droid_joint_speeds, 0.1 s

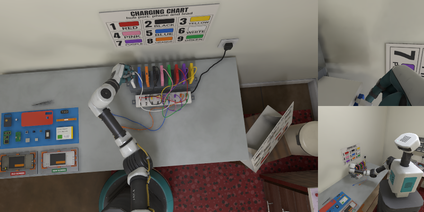R joints 29 23 71 -32 -75 7, 500 -569 1011, -34 -65 -68, 88 -48 2, 1, tips 16 35 125, 16 57 125, 7 45 63, -10 43 55, -22 42 50. Torso joints 430. Base. Camera 166 -430 2091, 13 -11 -99, -70 -71 -1

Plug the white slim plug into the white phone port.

[-0.03, 0.00, -0.04, -0.01, 0.05, 0.05, 1.00, 0.000, 0.000, 0.000, 0.000, 0.000, 0.000, 0.000, 0.000, 0.000, 0.000, 0.000, 0.000, 0.000, 0.000, 0.000, 0.000, 0.000, 0.000, 0.00]
